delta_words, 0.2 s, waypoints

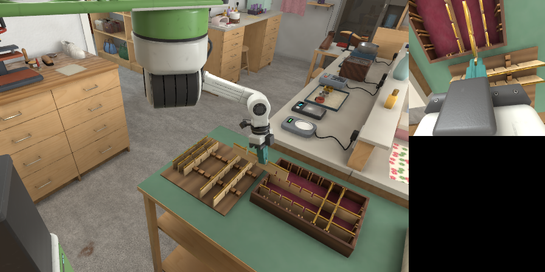R 256 652 753, 21 96 -18, -65 0 -76, 4. Base. Camera 1616, 3 59 81, 100 -4 0

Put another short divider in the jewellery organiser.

R right 21 up 1 near 13 cw 10 close 4 B500500500
